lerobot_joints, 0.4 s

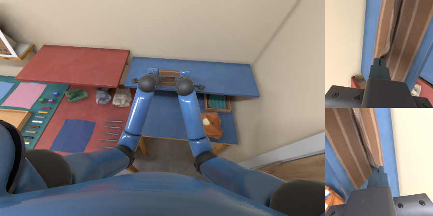R joints -23 17 105 -22 -71 -68, 658 -51 1183, 82 -2 -57, 57 -2 82, 2. L joints -15 14 110 -12 -70 -78, 657 105 1184, 82 -3 -57, -57 1 -82, 2. Torso joints 844. Base. Camera 98 7 1755, 51 6 -86, 11 -99 0
{"right_j1.pos": -23.3, "right_j2.pos": 16.9, "right_j3.pos": 105.4, "right_j4.pos": -21.7, "right_j5.pos": -70.8, "right_j6.pos": -67.6, "right_grip.pos": 2, "left_j1.pos": -15.0, "left_j2.pos": 13.9, "left_j3.pos": 109.9, "left_j4.pos": -11.6, "left_j5.pos": -69.6, "left_j6.pos": -78.1, "left_grip.pos": 2, "t1.pos": 844.2, "forward.pos": 0.0, "left.pos": 0.0, "turn_left.pos": 0.0}

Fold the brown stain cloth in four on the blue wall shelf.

{"right_j1.pos": -24.8, "right_j2.pos": 12.3, "right_j3.pos": 108.1, "right_j4.pos": -24.2, "right_j5.pos": -67.5, "right_j6.pos": -65.3, "right_grip.pos": 0, "left_j1.pos": -15.8, "left_j2.pos": 9.4, "left_j3.pos": 112.4, "left_j4.pos": -12.8, "left_j5.pos": -66.2, "left_j6.pos": -77.2, "left_grip.pos": 0, "t1.pos": 844.2, "forward.pos": -0.1, "left.pos": 0.0, "turn_left.pos": 0.0}
